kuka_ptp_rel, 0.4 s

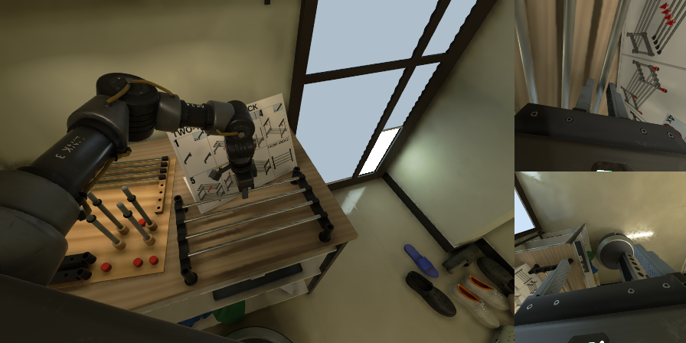R joints 151 59 -133 126 -84 29 -155, 382 -420 394, 0 0 -100, -84 -54 0, 110. L joints 85 16 -113 78 -65 3 92, 558 161 72, -4 -3 -100, 86 50 -4, 24. Torso joints 843. Head 13 49. Camera 126 17 706, 64 14 -76, 22 -98 0

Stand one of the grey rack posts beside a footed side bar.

R: PTP_REL {A1 0.04, A2 -0.01, A3 0.04, A4 0.09, A5 0.00, A6 0.03, A7 0.10}
L: PTP_REL {A1 2.54, A2 2.24, A3 1.50, A4 4.25, A5 -2.35, A6 0.36, A7 1.55}
L: GRIP(31.5)
